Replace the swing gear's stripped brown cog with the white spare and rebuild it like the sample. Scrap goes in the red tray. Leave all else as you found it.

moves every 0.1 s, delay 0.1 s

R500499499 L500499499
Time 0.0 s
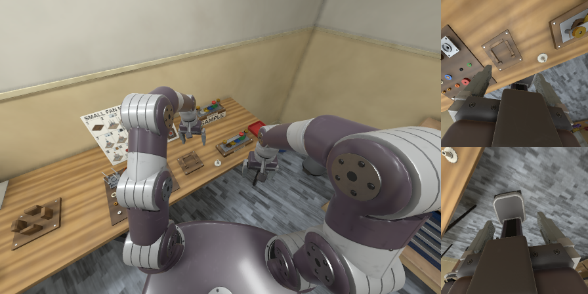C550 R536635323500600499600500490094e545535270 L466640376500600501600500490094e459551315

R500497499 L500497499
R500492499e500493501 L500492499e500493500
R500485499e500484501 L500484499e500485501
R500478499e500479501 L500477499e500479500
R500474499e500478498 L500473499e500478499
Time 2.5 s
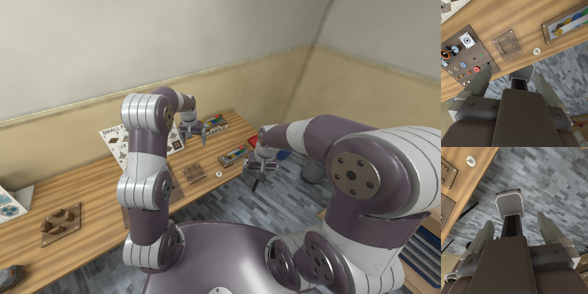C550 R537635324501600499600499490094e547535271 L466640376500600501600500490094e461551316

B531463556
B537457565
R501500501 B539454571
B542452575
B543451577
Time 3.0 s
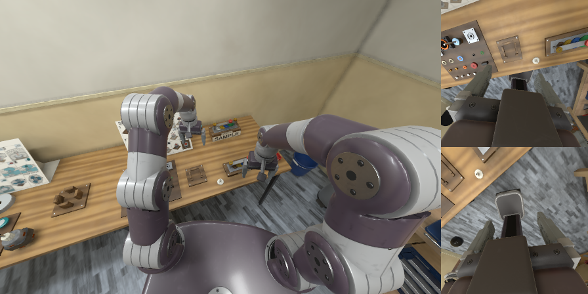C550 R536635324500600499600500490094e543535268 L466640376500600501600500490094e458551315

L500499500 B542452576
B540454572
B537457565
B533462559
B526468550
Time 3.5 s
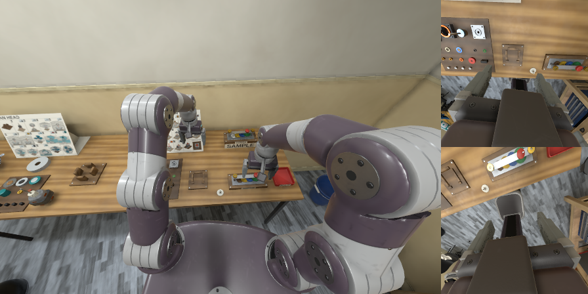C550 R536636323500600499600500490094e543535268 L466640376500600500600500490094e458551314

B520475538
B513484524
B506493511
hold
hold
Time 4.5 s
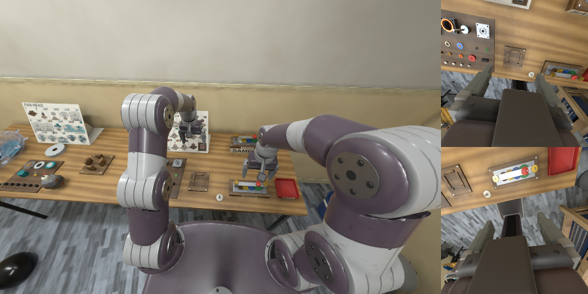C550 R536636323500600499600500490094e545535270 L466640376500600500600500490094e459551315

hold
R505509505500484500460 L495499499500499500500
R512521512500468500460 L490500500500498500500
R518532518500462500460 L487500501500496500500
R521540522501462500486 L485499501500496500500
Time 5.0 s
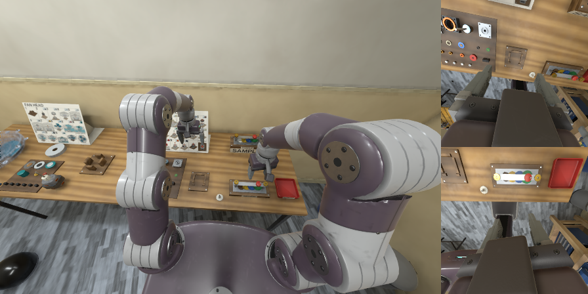C550 R539641327500600499598500520053e545536275 L463640376500600501600500492094e458551316

R522544522501462500500 L483499500500496500500
R521545520501461499500 L482499499500495500500
R519547518501461499500 L481499498500495500500
R517548517502461500500 L481498498500495500500
R514549514502461500500 L482499498500495501500
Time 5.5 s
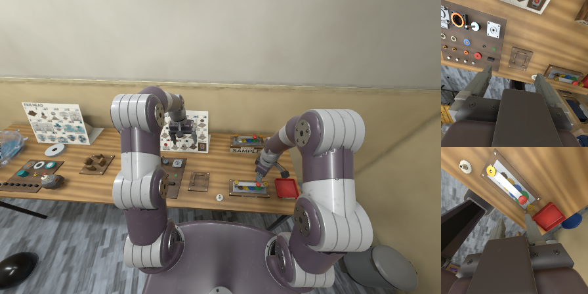C550 R550666338500600498561501580044e549549298 L453640376501600501600499501094e454551315

R511547510501463499500 L483499498500496501500
R507537505501468499500 L486499498500497500500
R503525501501475500500 L489499498500497500500
R501512499502486500500 L493499497
R500503499501495500500
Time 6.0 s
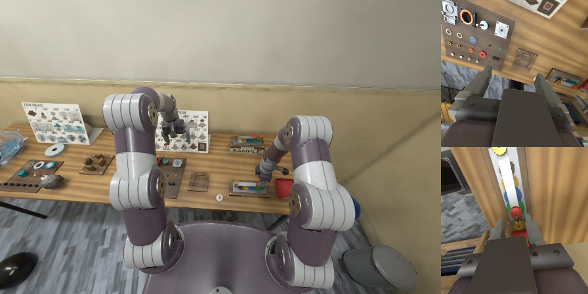C550 R554686342500600499508501600044e552564313 L446640376500600500600500508094e450551315

hold
hold
hold
hold
R500499498
L501498498
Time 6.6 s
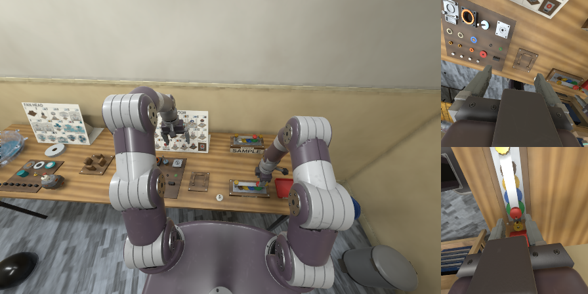C550 R554686342500600500506500600044e552565313 L445640376500600500600500508094e450551315

hold
hold
hold
R501514501
R501527502501500499500
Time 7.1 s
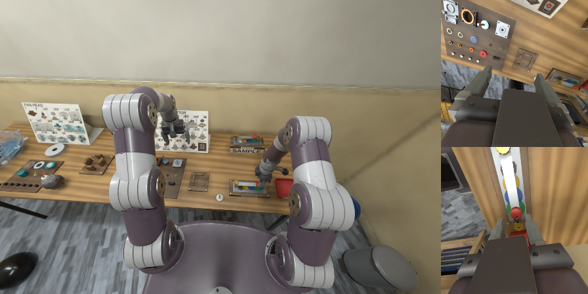C550 R554686342500600500506500600044e552565313 L446640376500600500600500508094e450550315

R500526502
R500516501
R500507499
hold
R500499499
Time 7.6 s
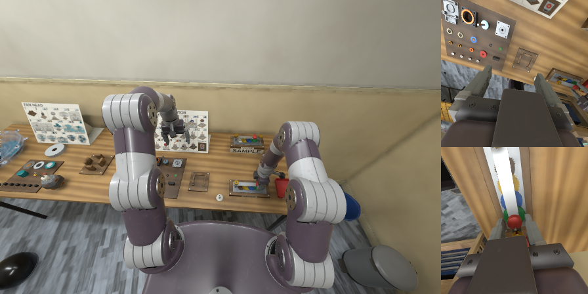C550 R554696343501600500506500600044e552573318 L446640376500600500600500508094e450550314

R500499500500500500460
R500499500500500500460
R500499499500500500471
hold
hold
hold
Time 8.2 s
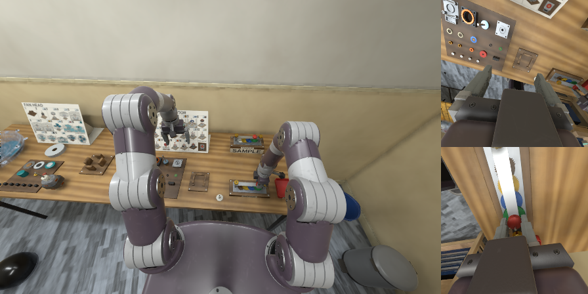C550 R554696343501600500506500600029e552573319 L446640376500600500600500508094e450550315

R501496499
R500492499
R500490499
R500491499
R500491499
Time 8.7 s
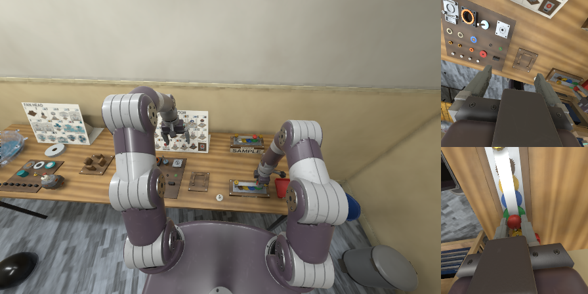C550 R554694343501600500506500600029e552571317 L446640376500600500600500508094e450550315

R500490499 L500499499
R500488498
R500489498
R500490499
R500492499
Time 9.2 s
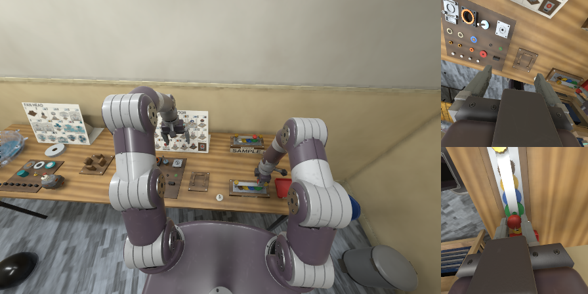C550 R554688343501600501506499600029e552567315 L446640376500600500600500508094e450550315

R501495500
hold
R500499499
hold
R501499500
R505498505
R511498512
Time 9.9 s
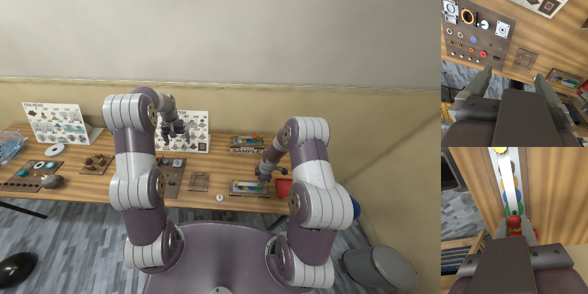C550 R554687343501600500506500600029e552566314 L446640376500600500600500508094e450550315

R519505521
R526515529
R529523532
R528527531
R526531528
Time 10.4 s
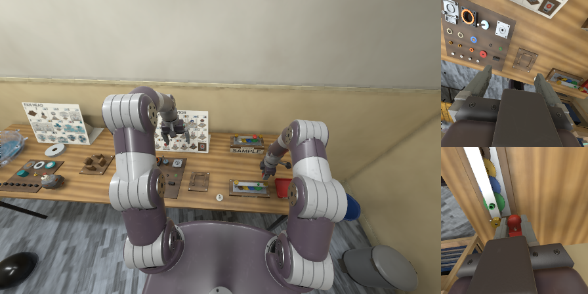C550 R565692355500600499506501600029e559575320 L446640376500600501600500508094e450550315

R522534524
R516534517
R510531511
R505524504501500500500
R501514501
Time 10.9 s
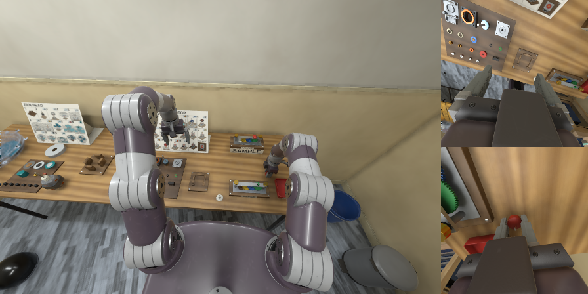C550 R575710367500600499506501600029e565595328 L445640376500600501600500508094e450550314

R500506499
hold
R500500499
hold
R500500499500500500511
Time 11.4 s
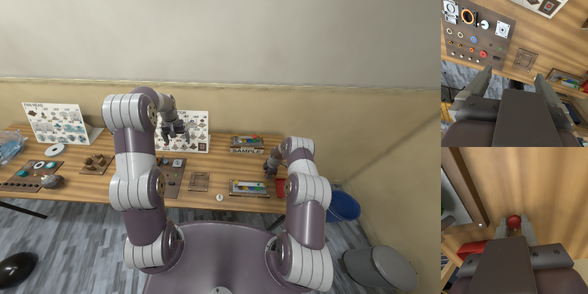C550 R575714367500600500506500600029e566599328 L446640376500600500600500508094e450550315

hold
hold
hold
R499497499
R499487499
R500476499500502500500
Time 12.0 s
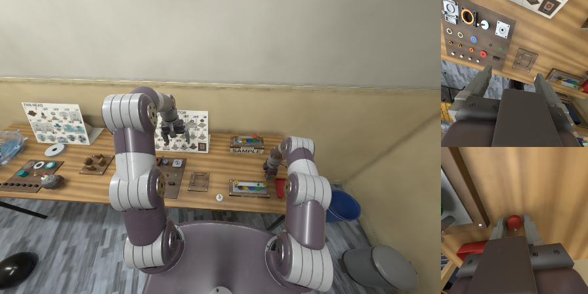C550 R575714367500600500506500600040e566599328 L446640376500600500600500508094e450550314

R500472499500513500500
R499474498500526500500
R498477495500540501500
R496480491500550501500
R495482488500553501500
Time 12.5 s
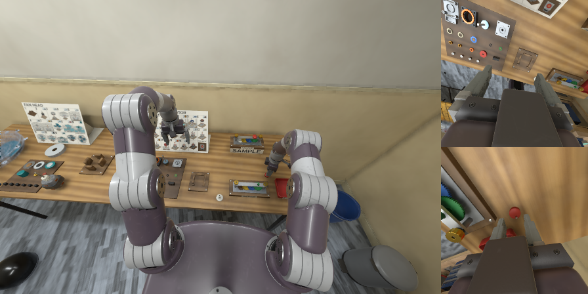C550 R575701366500600501541499591040e565588326 L446640376500600500600500508094e450550315

R494484487500554501496
R494486486499554501500
R493487484499554501500
R493488483500555500500
R492489483500554500500
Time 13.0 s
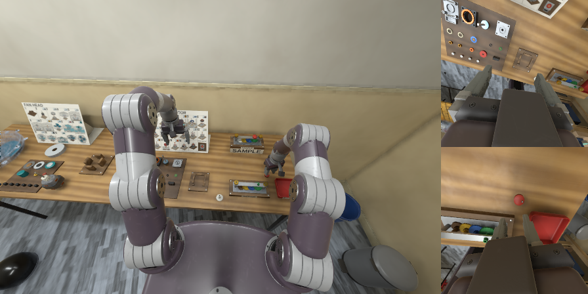C550 R572693360500600501599500515036e563578321 L446640376500600500600500508094e450550315

R492490482500554501500
R492491482500554501500
R492492482500554501500
R492493482500554501500
R492494482500555501500
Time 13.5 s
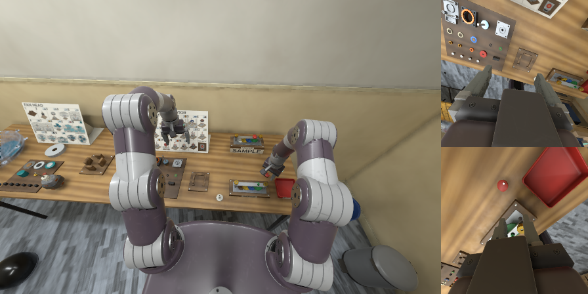C550 R567688351501600501565500424036e560570316 L446640376500600500600500508094e450550315

R493496482500555501500
R494499486500554501500
R495503489500552501500
R498510494500540501500
R499516496500525501500
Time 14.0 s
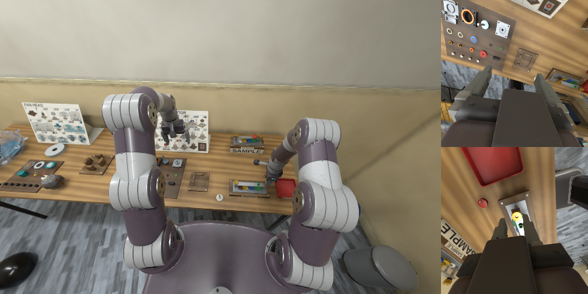C550 R564688343500600501471501404036e559567314 L446640376500600500600500508094e450550315

R500516498500512500500
R500513499
R500507499
hold
R500499499
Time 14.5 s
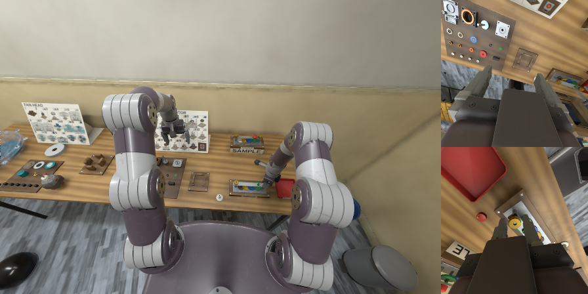C550 R563695342500600500450500414036e559573317 L446640376500600500600500508094e450550315

hold
R500499500500499500464
R500499500500494500500
R499499500500486500500
R499499500500468500500
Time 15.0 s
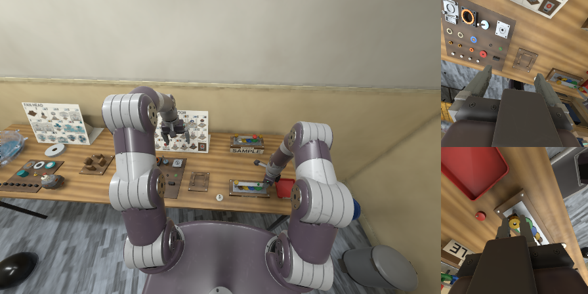C550 R563695342500600500455500410023e559573317 L446640376500600500600500508094e450550315

R499499500500452500500
R499499499500444500500
R499499499500442500500
R499499499500443499500
R499499499500443499500
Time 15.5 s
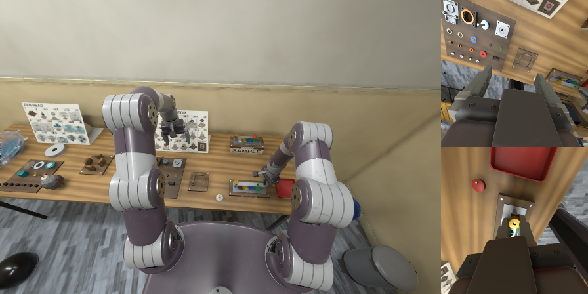C550 R563695342500600500544500410023e559573317 L445640376500600500600500508094e450550315

R499499499500443500500
R499499499500442500500
R499499499500442500500
R500499499500443499500
R500499499500443499500
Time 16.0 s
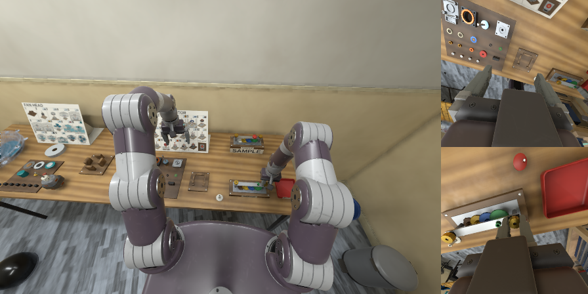C550 R563695342500600500600500495023e559573317 L445640376500600500600500508094e450550315

R500499499500442499500
R500499499500442499500
R500499499500442499500
R500499499500442499500
R500499499501443499500
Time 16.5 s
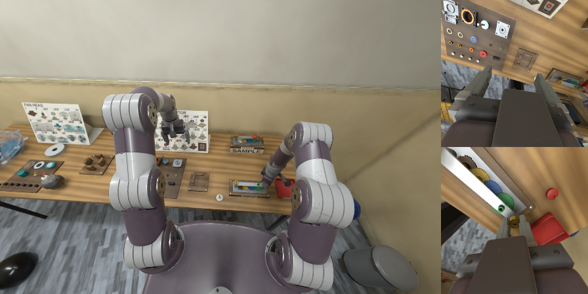C550 R563695342499600500552501585023e559573317 L446640376500600500600500508094e450550315

R500499499501443499500
R500499499501443499500
R500499499501442499500
R500499500501442499500
R500499500501443499500
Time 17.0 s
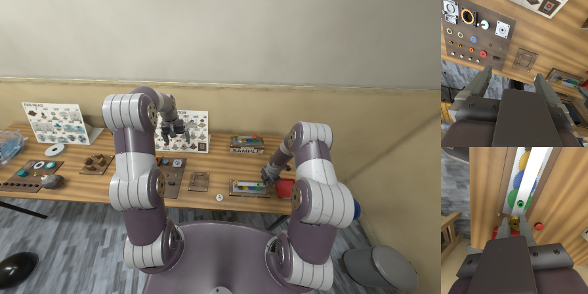C550 R563695342500600500450500587023e559573316 L446640376500600500600500508094e450550315

R500499500500451500510
R500499500500491500500
R500499500501534500500
R500499498501556500500
R500499498500560500500
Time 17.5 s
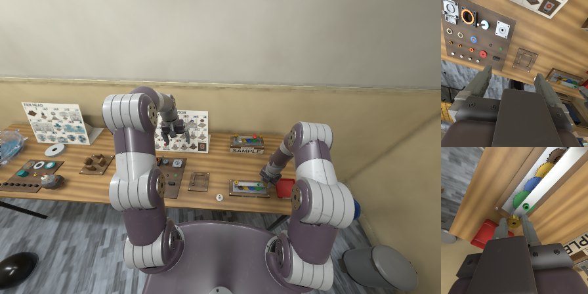C550 R563695343500600500437500577033e559573316 L446640376500600500600500508094e450550315

R500499499500560501500
R500499499500559501500
R500499499500560500500
R500500499500559500500e500499504 Le501501501
R500500499500559501500
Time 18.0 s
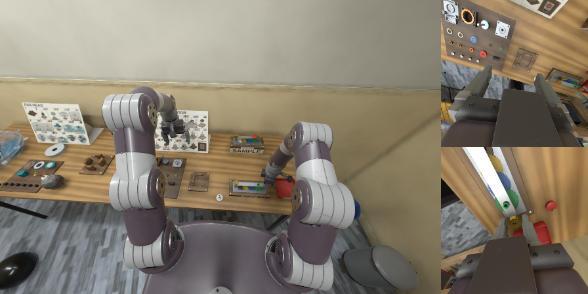C550 R563695343500600500542500591033e559572316 L446640376500600500600500508094e450550315

R500499499500560501500
R500499499500559500500
R500499499500559500500
R500499499500559501500
R500499499500559501500
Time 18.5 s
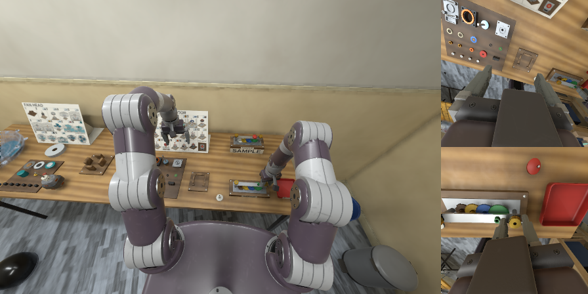C550 R563695342500600500600500504033e559572317 L446640376500600500600500508094e450550315

R500499499500560500500
R500499499500560500500
R500499499501559501500
R500499499501559501500
R500500499500560500500
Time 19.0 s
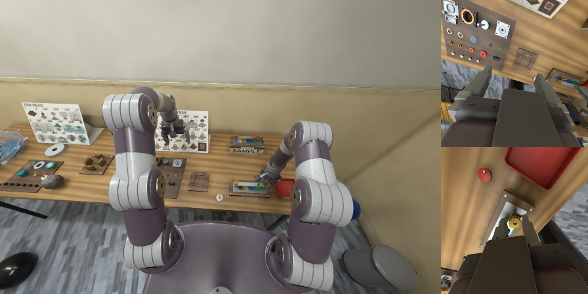C550 R563695342500600500548500412033e559572317 L446640376500600500600500508094e450550315

R500500499500559500500
R500499499500559501500
R500499499500560501500
R500499499500560500500
R500499499500559500500
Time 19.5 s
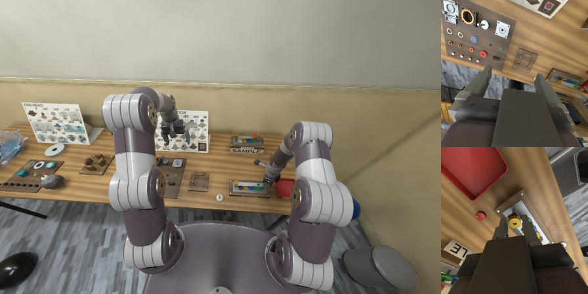C550 R563695342500600500443500418033e559572317 L446640376500600500600500508094e450550315

R500499499501560500500
R500499499501552500467
R500499499500510500500
R500499499500466500500
R500499499500445500500
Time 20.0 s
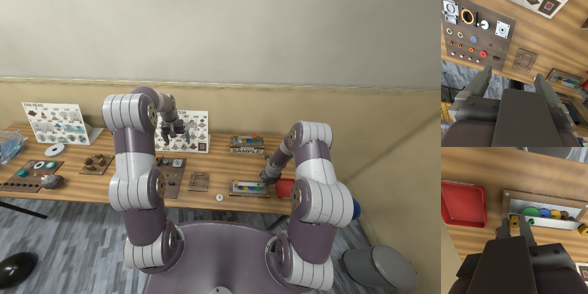C550 R563695342500600500406500466023e559572317 L446640376500600500600500508094e450550315

R500499499500440500500
R500499499500440499500
R500499499500441499500
R500499499500440499500
R500499499500441500500
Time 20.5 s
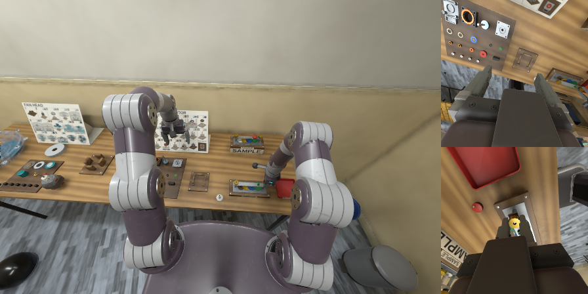C550 R563695342500600500487500401023e559572317 L446640376500600500600500508094e450550315

R500499499500441500500
R500499499500441499500
R500499500500440499500
R500499500500440499500
R500499500500440499500
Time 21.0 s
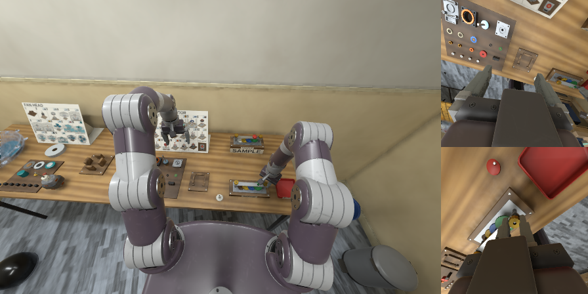C550 R563695342500600500583500444023e559572317 L446640376500600500600500508094e450550315

R500499500500440499500
R500499500500440499500
R500499500500441499500
R500499500501441499500
R500499500501440499500
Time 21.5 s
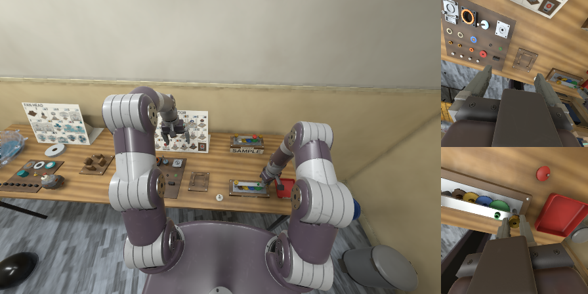C550 R563695342499600499587501549023e559572317 L446640376500600500600500508094e450551315

R500499500501440499500
R499499500501440499500
R499499500501441499500
R499499500501440500500
R499499499501440500500
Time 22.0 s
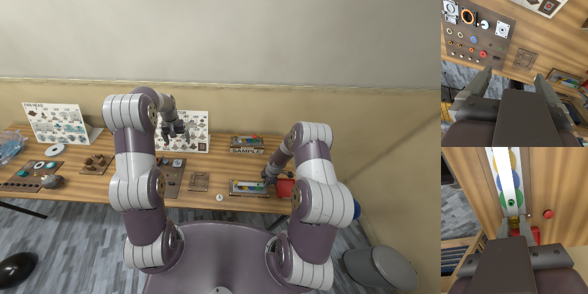C550 R563694342500600499495501600023e559572317 L445640376500600500600500508094e450550315

R499499499501440500500
R499499499501441500500
R499499499501445500500
R499499499501465500500
R499499499500487500500
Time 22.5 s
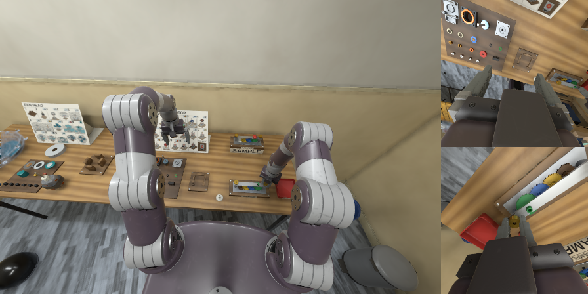C550 R563694342500600500411500546023e559572316 L446640376500600500600500508094e450550315

hold
R500499499500500500500
hold
R500499499500504500510
R500499499500525500500
R499499499500547500500
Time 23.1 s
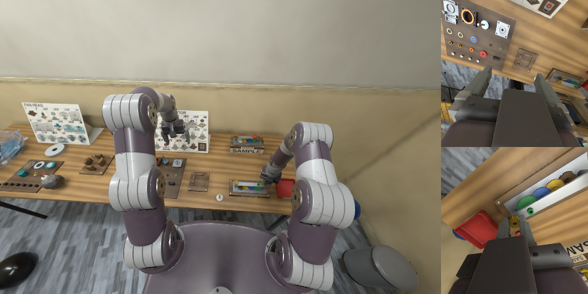C550 R563694342500600500410500543025e559572316 L446640376500600500600500508094e450550315

R499500499500558500500
R500500499500560501500e501499504 Le500501500
R500499499500560501500
R501499499500560500500
R500499499500559500500
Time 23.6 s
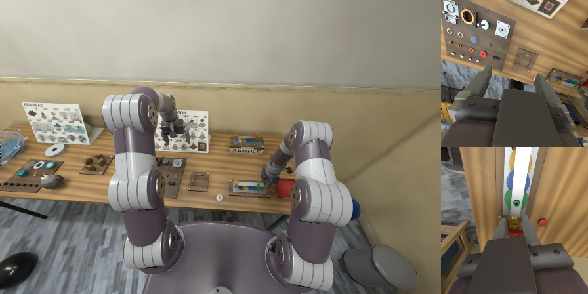C550 R563694343500600500488500599033e559572317 L446640376500600500600500508094e450551315

R500499499500559500500
R500499499500559500500
R500500499500560501500
R500499499501559501500
R500499499500560500500
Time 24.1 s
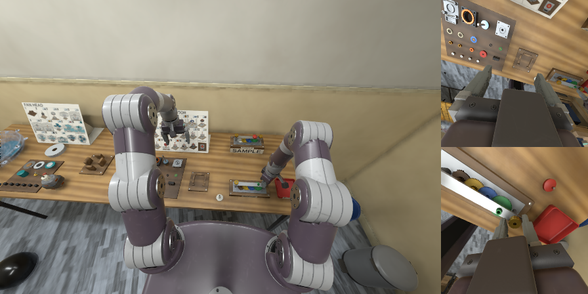C550 R563694343500600500576500565033e559572317 L446640376500600500600500508094e450551315

R500499499500559500500
R500499499500560501500
R500499499500560501500
R500499499500559501500
R500500499501559500500
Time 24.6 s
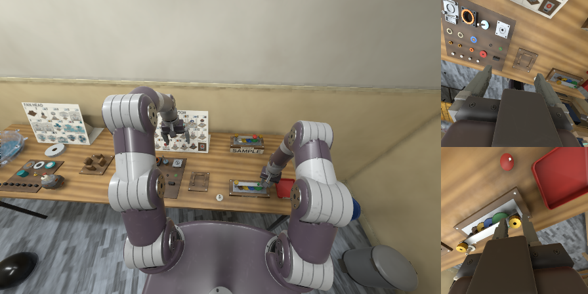C550 R563694342500600500592500460033e559572317 L446640376500600500600500508094e450551315

R500500499501560500500
R500499499500560501500
R500499499500560501500
R500499499500559500500
R500499499500559500500
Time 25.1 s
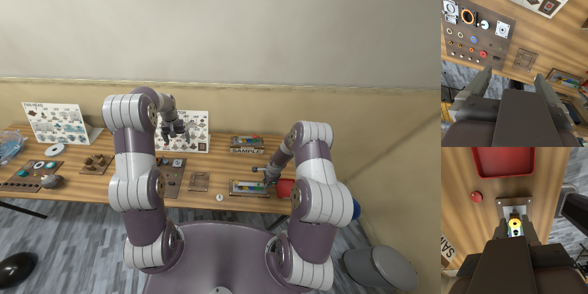C550 R563694342500600500494500400033e559572317 L446640376500600500600500508094e450551315

R500499500501559501500
R500499499501559501500
R500499499500559500500
R500499499500551500467
R500499499500511500500
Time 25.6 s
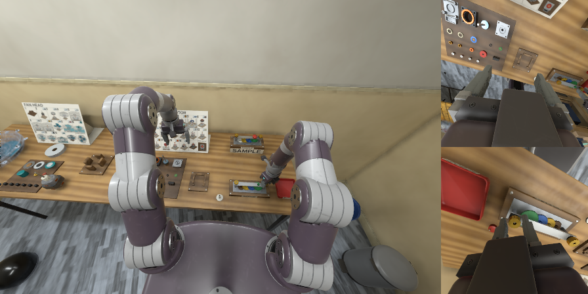C550 R563694343500600500408500460033e559572317 L446640376500600500600500508094e450551315

R500499499500467500500
R500499499500444500500
R500499499500440499500
R500499499500441499500
R500499499500440499500
